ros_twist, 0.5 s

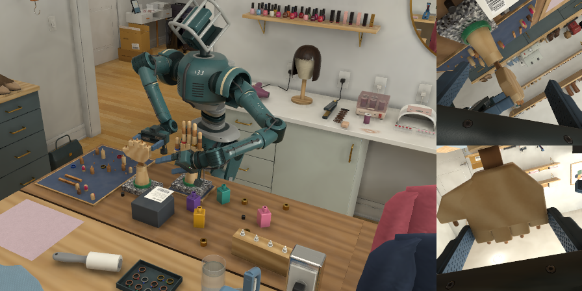R 520 139 200, 95 30 2, -30 95 0, 95. L 522 287 162, 37 -85 -38, 72 0 70, 100. Base. Camera 1451 1360 960, -67 -59 -45, -67 74 3

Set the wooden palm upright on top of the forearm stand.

right_twist: {linear: {x: -0.001, y: 0.001, z: -0.004}, angular: {x: 0.00, y: 0.00, z: 0.00}}
right_gripper: {position: 0.086}
left_twist: {linear: {x: 0.000, y: 0.000, z: 0.000}, angular: {x: 0.00, y: 0.00, z: 0.00}}
left_gripper: {position: 0.100}
cmd_vel: {linear: {x: 0.000, y: 0.000}, angular: {z: 0.000}}
